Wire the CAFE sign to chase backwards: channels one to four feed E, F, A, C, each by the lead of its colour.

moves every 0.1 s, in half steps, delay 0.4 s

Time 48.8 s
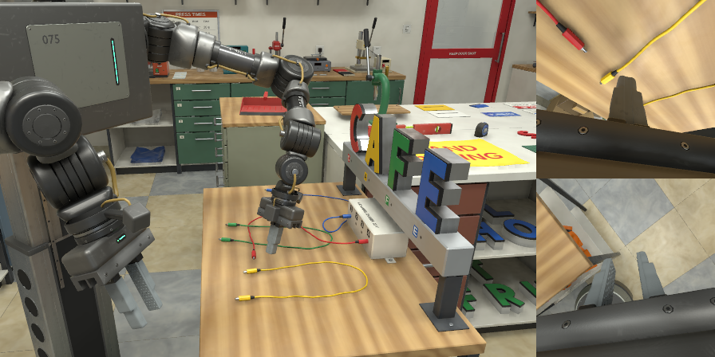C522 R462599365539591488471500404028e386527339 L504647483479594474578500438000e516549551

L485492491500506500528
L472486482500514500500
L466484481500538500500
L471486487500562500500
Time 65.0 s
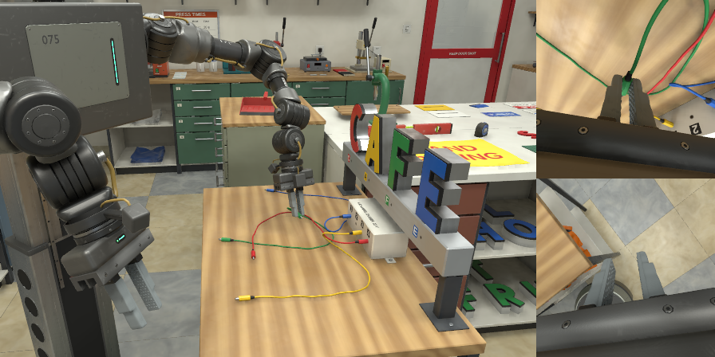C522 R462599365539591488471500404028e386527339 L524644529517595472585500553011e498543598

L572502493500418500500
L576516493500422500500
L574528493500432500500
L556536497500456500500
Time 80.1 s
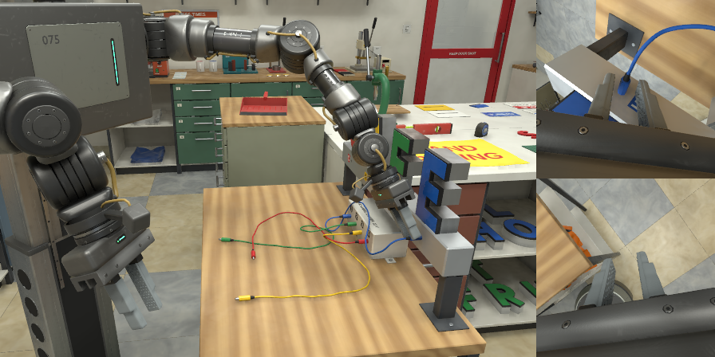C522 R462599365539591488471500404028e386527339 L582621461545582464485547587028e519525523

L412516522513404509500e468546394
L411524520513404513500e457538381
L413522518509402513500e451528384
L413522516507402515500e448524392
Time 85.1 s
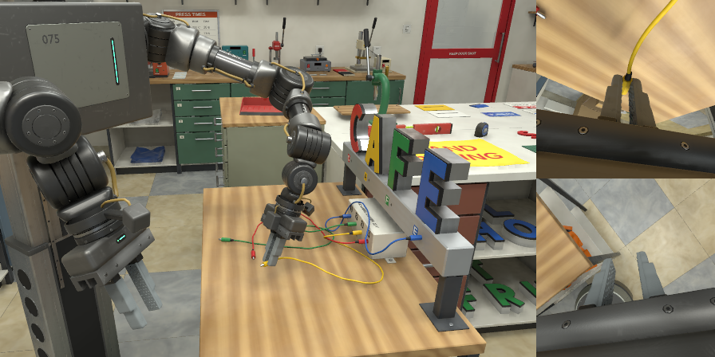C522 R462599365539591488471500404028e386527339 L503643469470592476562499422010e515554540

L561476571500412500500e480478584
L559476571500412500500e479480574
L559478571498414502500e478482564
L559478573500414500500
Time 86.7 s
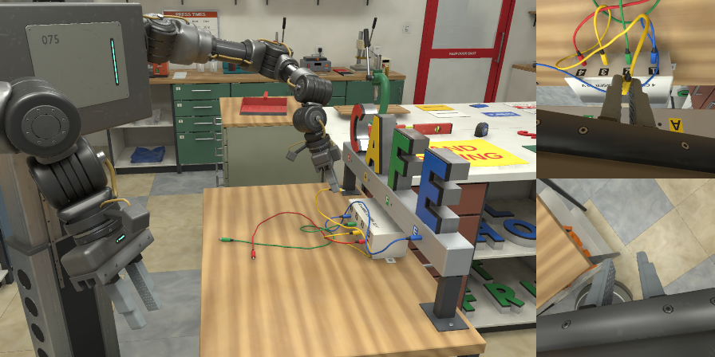C522 R462599365539591488471500404028e386527339 L551623532539592495513500599010e504541590

hold
hold
L498498500500500500500
L500500500
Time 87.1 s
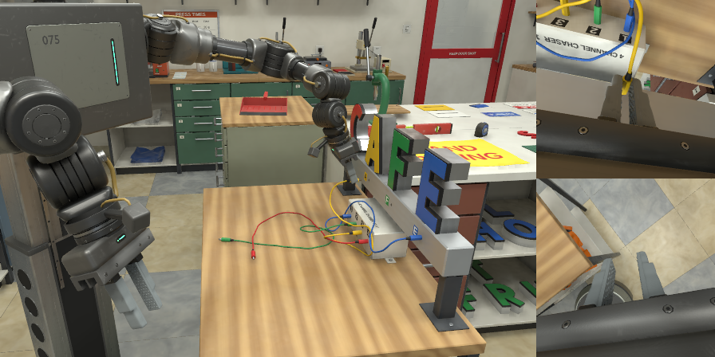C522 R462599365539591488471500404028e386527339 L564622544539592506485500599010e505540588

hold
hold
hold
L506498499500500502500
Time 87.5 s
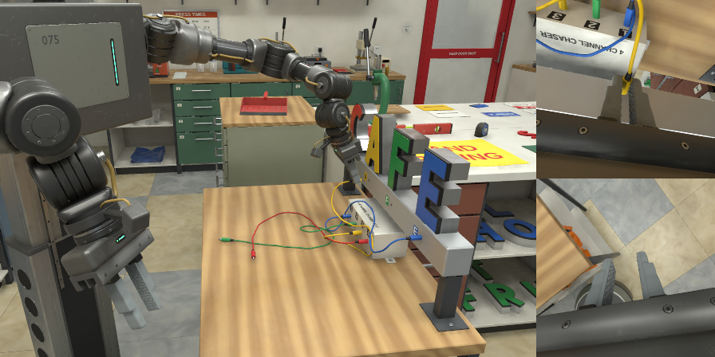C522 R462599365539591488471500404028e386527339 L565622544539592506485500599010e505541588

L514498501498500504500
L520498500498500504500
L520500500
L522500500
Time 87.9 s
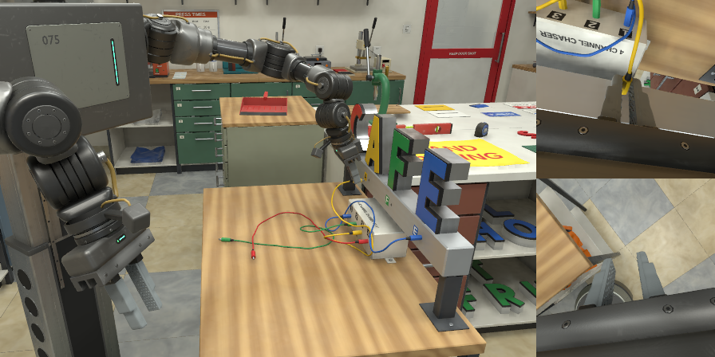C522 R462599365539591488471500404028e386527339 L566623544539592506485500599010e505541588

L522500504
L526500502
L530500503
hold
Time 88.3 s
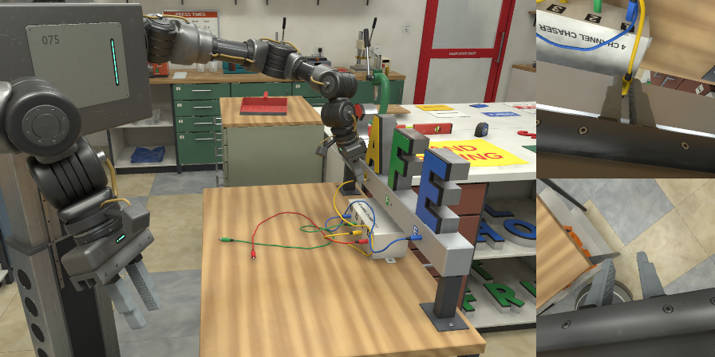C522 R462599365539591488471500404028e386527339 L569622544537593505485500599010e506541586

L522500502
hold
hold
L512500501
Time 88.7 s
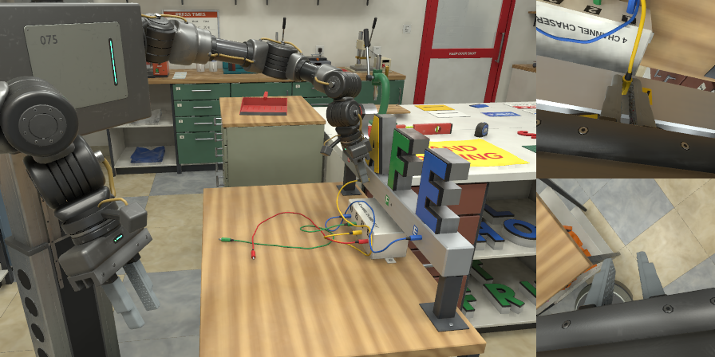C522 R461599365539591488471500404028e386527339 L572622545535594505486500599010e508541584

L504500500
L500500500
L496500498
hold
hold
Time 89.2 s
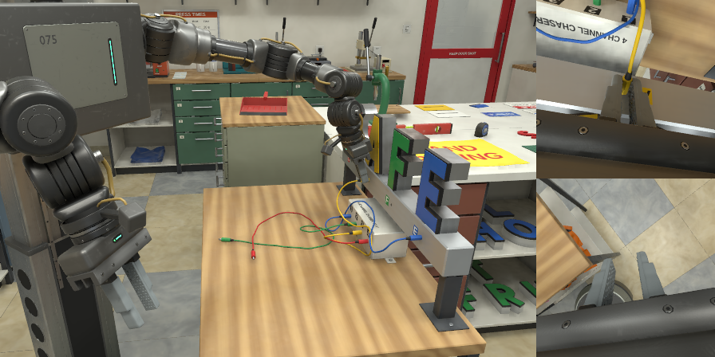C522 R461599365539591488471500404028e386527339 L572622545535594505486500599010e508541583

L498500498
L500500498500502500518
hold
hold
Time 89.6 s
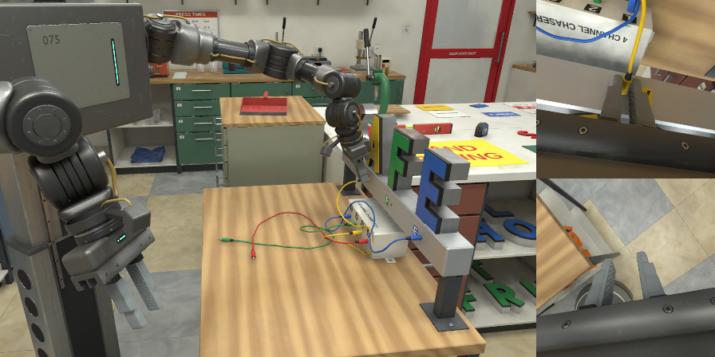C522 R462599365539591488471500404028e386527339 L572622545537593505485500599010e507541585

L500500500
hold
hold
L482482498
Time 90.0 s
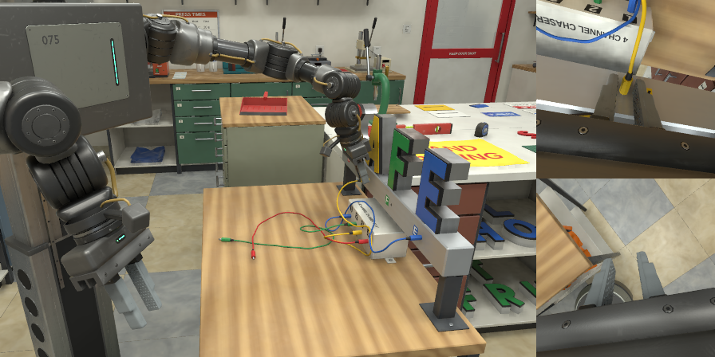C522 R462599365539591488471500404028e386527339 L571622545537593505486500599027e507541585

L461466492500506500500
L428464477500522500500
L400480463500540500500
L383504451500558500500e474490545
L378526445500570500500e474498541
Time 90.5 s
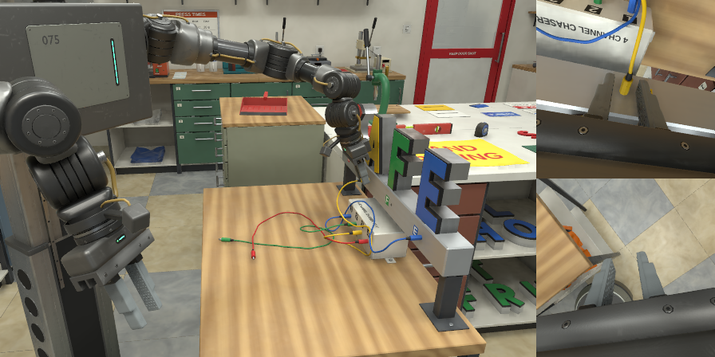C522 R462599365539591488471500404028e386527339 L571622544537593505486500599028e507541585

L378542441500580500500e475506534
L378548441500586500500e477514530
L380548441498588500500e482516518
L378548439498590500500
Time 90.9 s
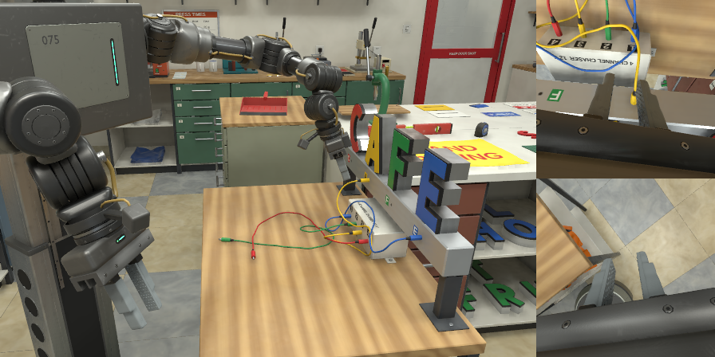C522 R462599365539591488471500404028e386527339 L554617538538593497509500600028e502538593

L376548441498588500500
L376548443498586500500
L376550443498578500500
L382550445498570500500
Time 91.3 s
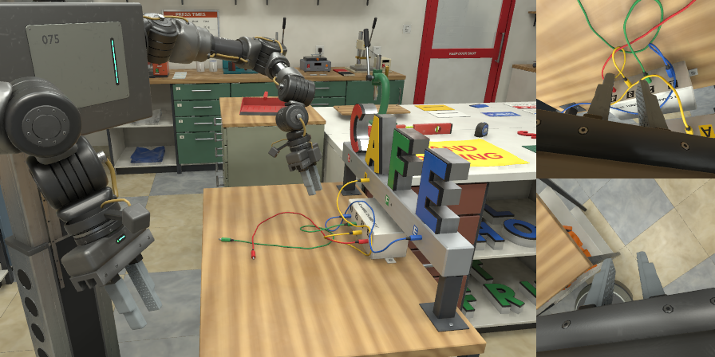C522 R462599365539591488471500404028e386527339 L531626525531592478560499580028e498540598

L401550451498552500500
L422550457500536500500
L451544466500520500500
L472536476
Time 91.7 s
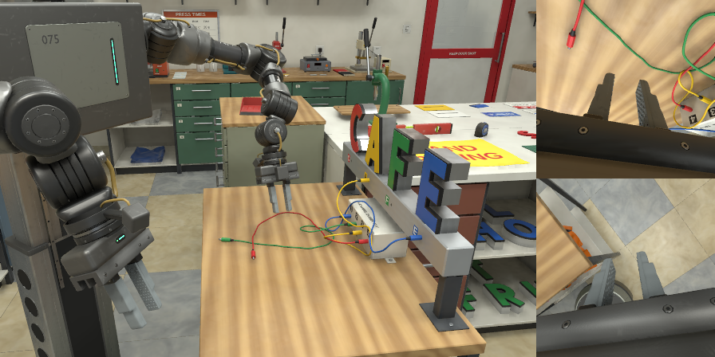C522 R462599365539591488471500404028e386527339 L508635513514592464594500535028e498547597

L491522491
hold
L500500500
hold
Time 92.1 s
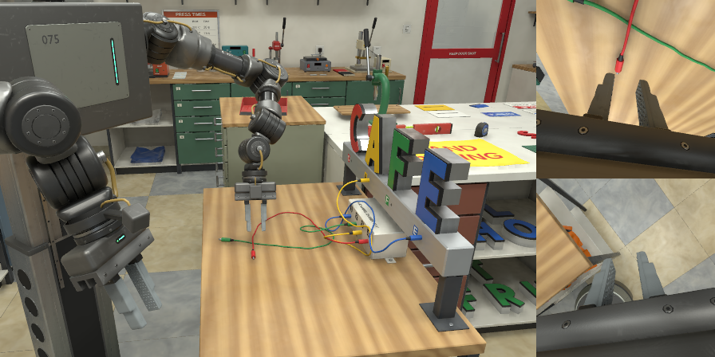C522 R462599365539591488471500404028e386527339 L492645504503592461600499507028e499557589

hold
hold
L499518492500498500500
L499534484500496500500e502520480
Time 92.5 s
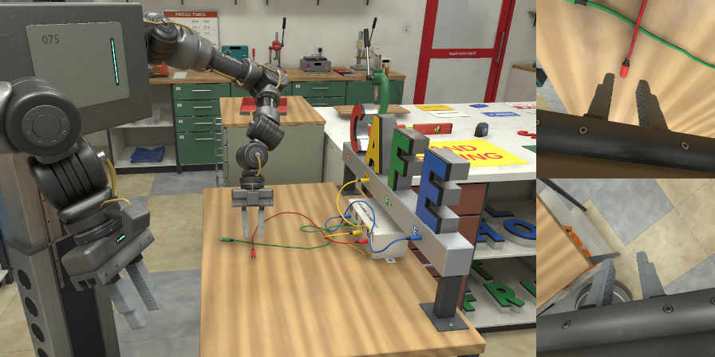C522 R462599365539591488471500404028e386527339 L491647503503592461600500507028e499559588

L498546480500496502500
L502544480500496500500
L501538486
L499526490
L500512496
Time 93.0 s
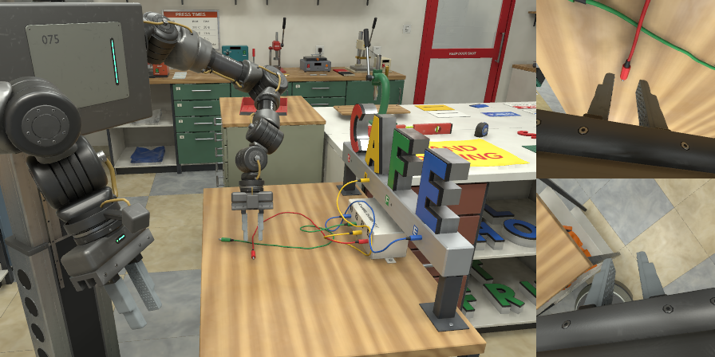C522 R462599365539591488471500404028e386527339 L490651501503592461600500508028e499561586

hold
hold
L500500500500500500472
hold
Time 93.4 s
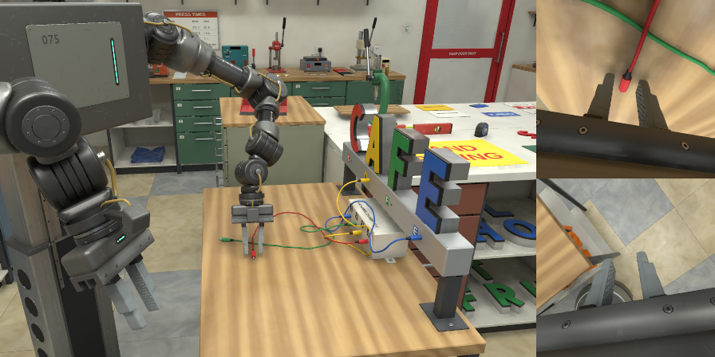C522 R462599365539591488471500404028e386527339 L491658498504592461600500510028e498566582

L500500500
hold
hold
hold
hold
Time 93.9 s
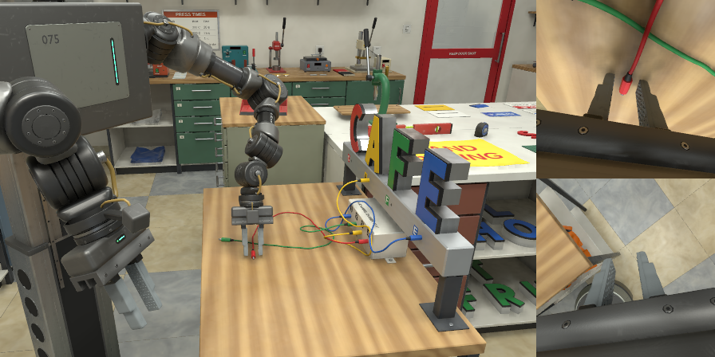C522 R462599365539591488471500404028e386527339 L491659498504592461600500510024e498566582

hold
L505476512500498500500
L515452527500494500500
L535434557500480500500
L554434581500466500500
L574438602500452500500
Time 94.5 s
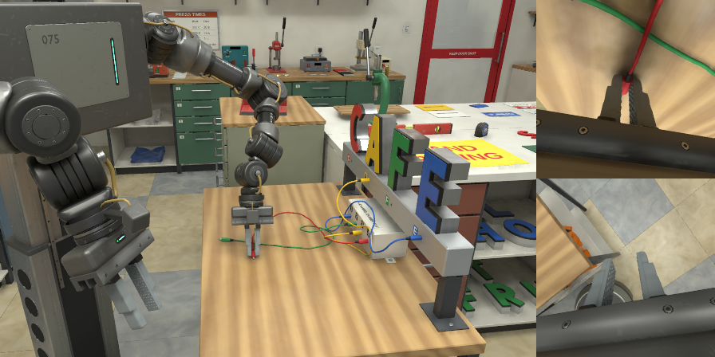C522 R462599365539591488471500404028e386527339 L491659498504592461600500510011e498566582

L582448607500444500500
L588456610500436500500
L588460610500432500500
L589460612500428500500
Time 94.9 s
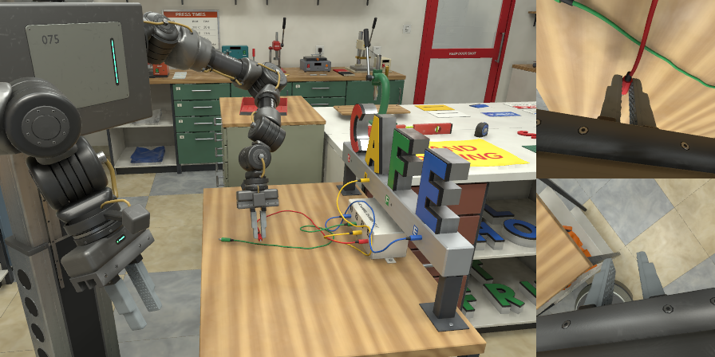C522 R462599365539591488471500404028e386527339 L497648508509592462598500522011e497557592

L589460614500426500500
L587462615500426500500
L587462613500426500500
L585460615502428500500
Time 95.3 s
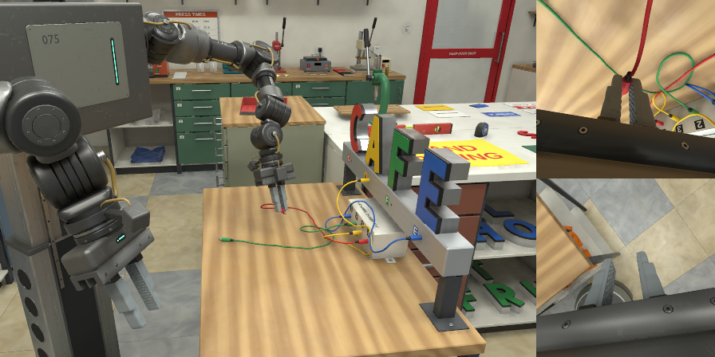C522 R462599365539591488471500404028e386527339 L512638529523592468581500559011e490542606

L587460613502432498500
L589462612502436498500
L588468606500444500500
L589476592500456500500
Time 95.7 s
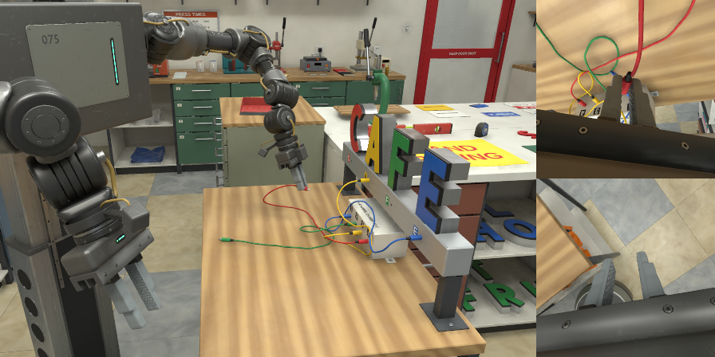C522 R462599365539591488471500404028e386527339 L529631552535592483542501591011e485532613

L583488573500468500500
L567500546502482500500
L548504524
L527504508
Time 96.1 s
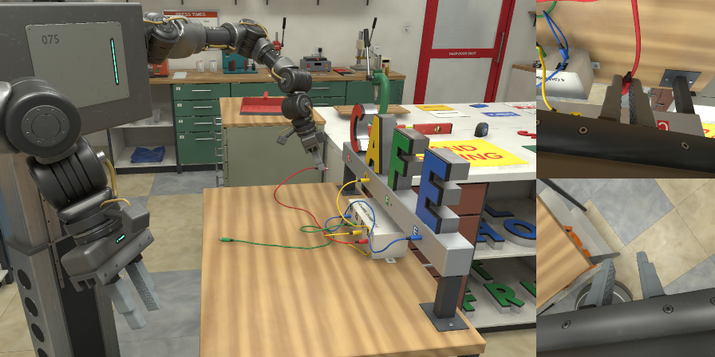C522 R462599365539591488471500404028e386527339 L545623575539592500500500600011e483527615

hold
hold
hold
hold
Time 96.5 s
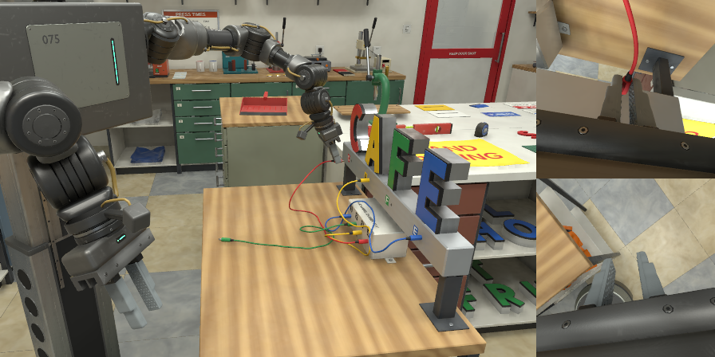C522 R462599365539591488471500404028e386527339 L558622586538592506485500599011e486530613

L508502499500502496500
L516500501499502494500
L520500502
L520498500
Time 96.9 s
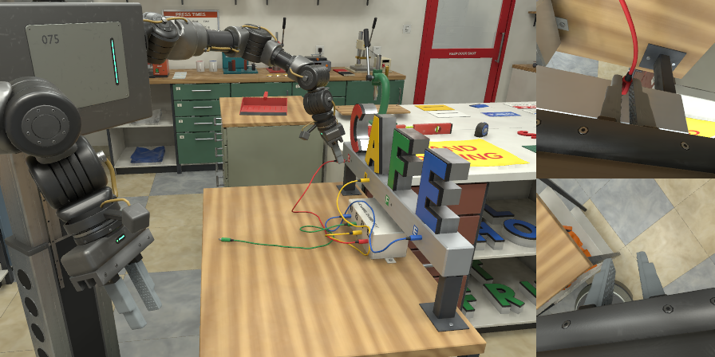C522 R462599365539591488471500404028e386527339 L559622586539592506485500599011e486531612

L520500500500500498500
L522500502e513500489
L526500502e511502489
L530500503
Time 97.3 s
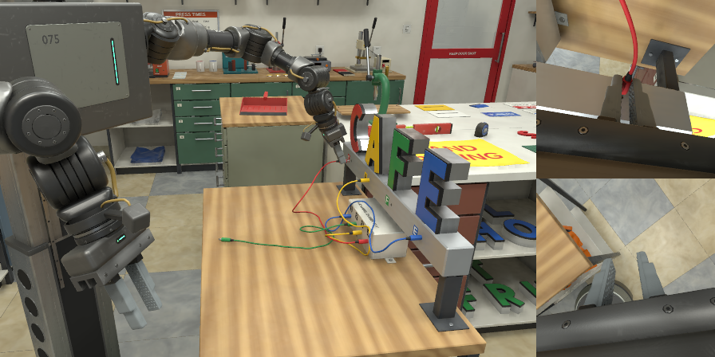C522 R462599365539591488471500404028e386527339 L562623586541591506486500599011e487531612

L530500503
hold
hold
L512500501
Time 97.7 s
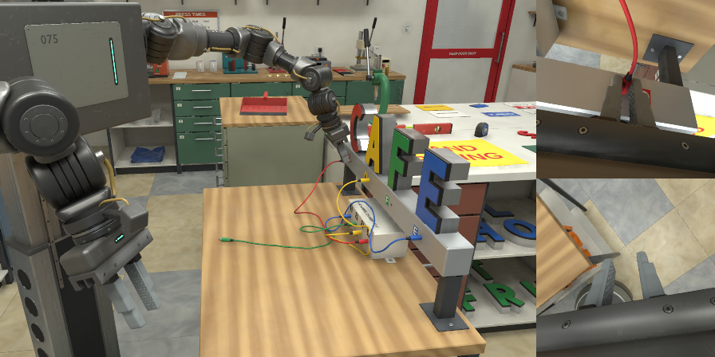C522 R461599365539591488471500404028e386527339 L564622587541591505486500599011e489532610

L504500500
L500500500
L496500498
hold
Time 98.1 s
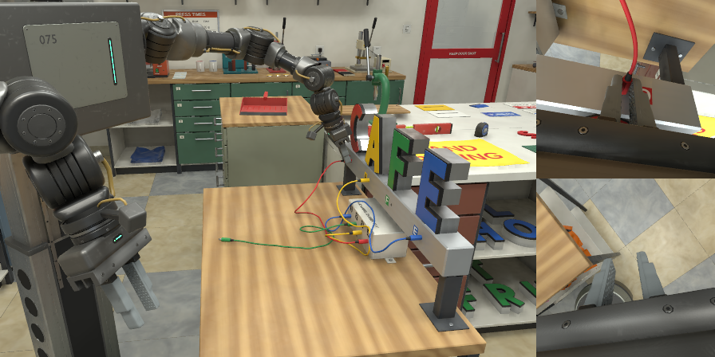C522 R461599365539591488471500404028e386527339 L565623587540592505486500599011e489533609

hold
L500500498
L502500498500502502517
hold
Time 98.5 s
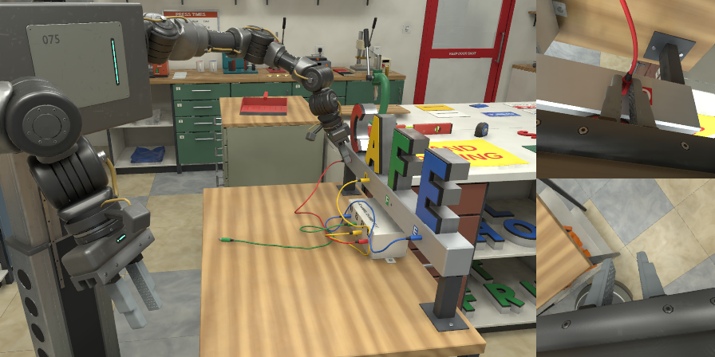C522 R462599365539591488471500404028e386527339 L565623587542591506486500599011e488532610

L502500498500500500500
hold
hold
hold
hold
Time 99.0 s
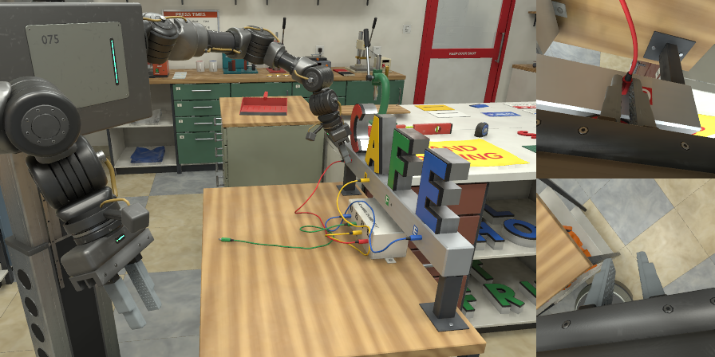C522 R462599365539591488471500404028e386527339 L566623587541591506486500599016e489532610

hold
L479482494500504500500
L458466484500512500500
L426464461500538500500
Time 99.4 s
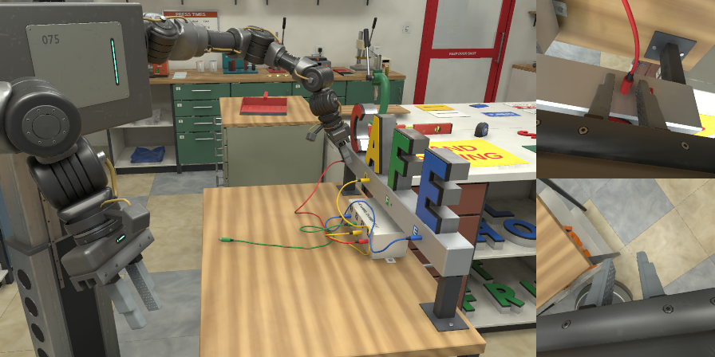C522 R462599365539591488471500404028e386527339 L566623587542591506486500599028e489532610

L406478436500566500500
L399498423500586502500
L406512420500592502500
L415524425498596502500
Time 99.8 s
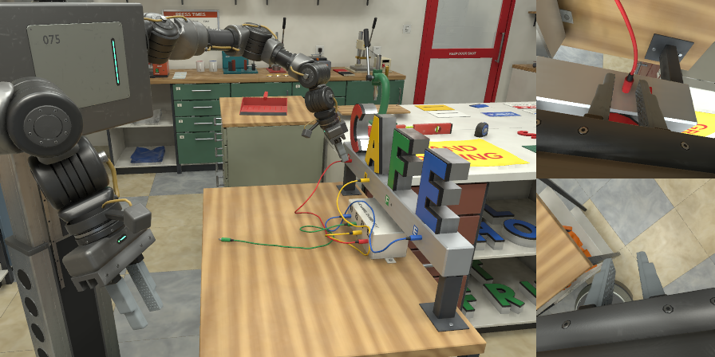C522 R462599365539591488471500404028e386527339 L561619584542591504491500600028e486529612

L421526429498596502500
L426526435500596500500
L426524437500596500500
L426524441500596500500
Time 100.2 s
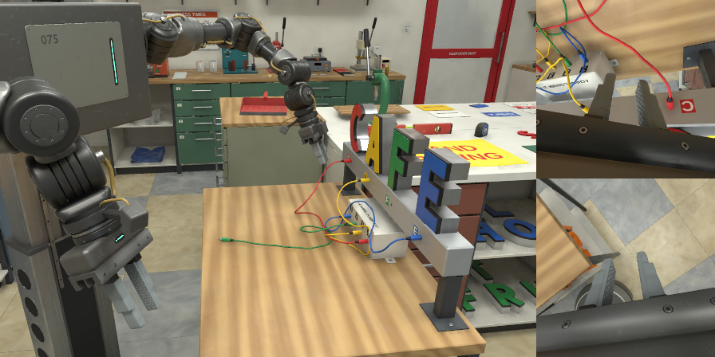C522 R461599365539591488471500404028e386527339 L542619569537591482546499589028e479523618

L428522442500594502500
L431524446502594502500
L431524446500596500500
L429524448500596500500
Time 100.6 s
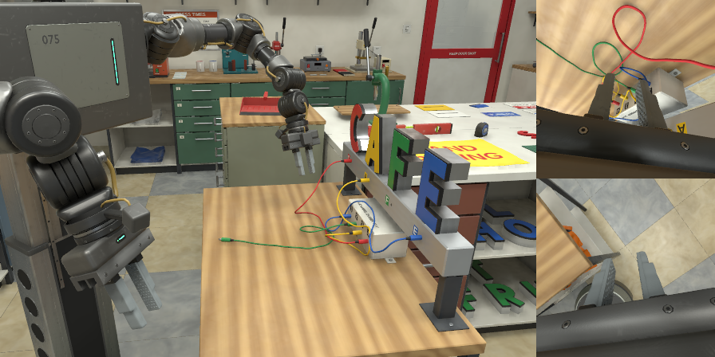C522 R462599365539591488471500404028e386527339 L528623556518591463590500543028e479524618

L427524448500596500500e546544450
L427522450502594500500e553540439
L429522450502594500500e552546431
L425526449502594500500e553550421
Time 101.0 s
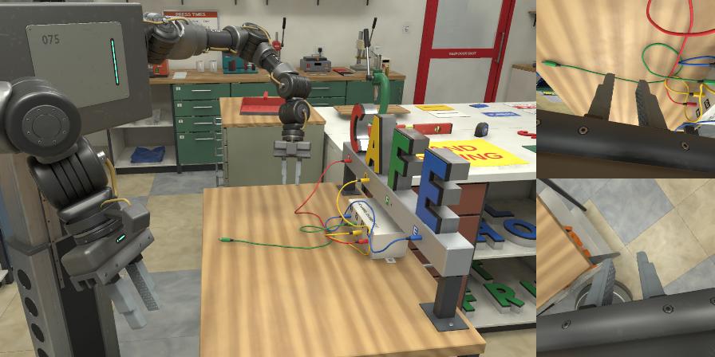C522 R462599365539591488471500404028e386527339 L515628545492591460598500481028e485530614

L423528445500594500500
L418532441500596498500
L414536440500592498500e549556381
L416540441500580498500e543548378
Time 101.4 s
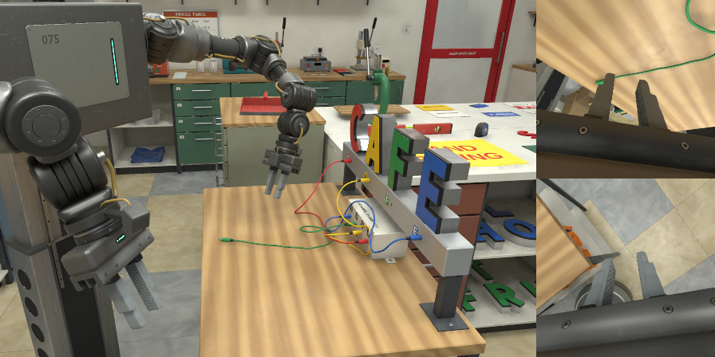C522 R462599365539591488471500404028e386527339 L501633535470592473567500426028e494539603

L423542449502564500500e536536384
L441542465502538500500e520526416
L462536481e508520453
L484522495e499512488
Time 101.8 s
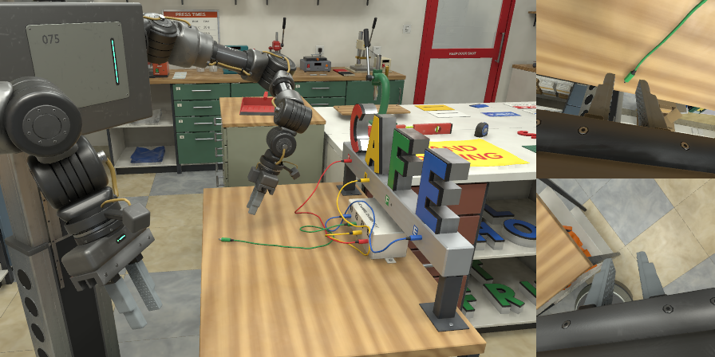C522 R462599365539591488471500404028e386527339 L486639523461592495511500401028e505550584

L494508501e500504496
hold
hold
hold
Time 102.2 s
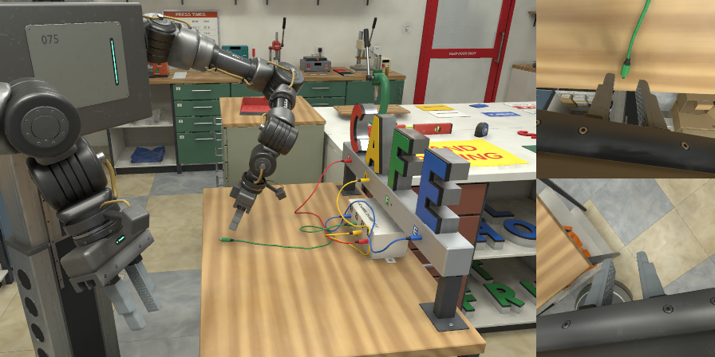C522 R462599365539591488471500404028e386527339 L476647517461592505487501401028e510556567

L492518501498498500500
L484534503498496500500
L478546506500494500500
L482544504500494500500
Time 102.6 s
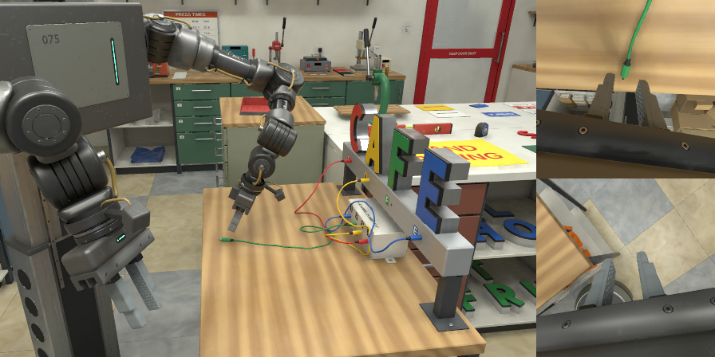C522 R462599365539591488471500404028e386527339 L475647517461592505488500401028e510556566

L484536501
L488526501
L494512499
hold
